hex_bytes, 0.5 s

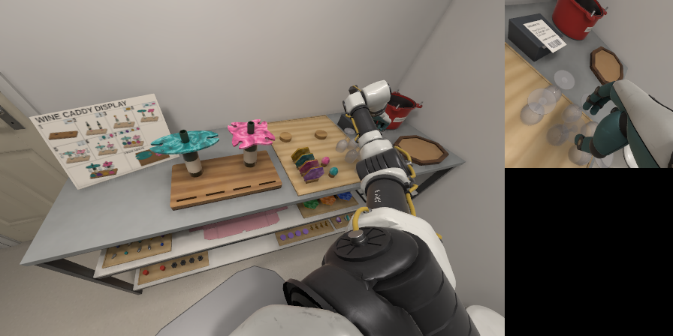R 510 448 631, 0 100 0, 91 0 42, 40, tips 15 19 124, 23 75 125, 6 75 125, -10 40 66, -21 40 59. Base. Head -35 45. Camera 622, 2 74 67, 100 -3 0

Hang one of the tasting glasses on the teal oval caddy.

7E77F583A80D8047F293D800800800800800800800800800800800800800800800800800800800800
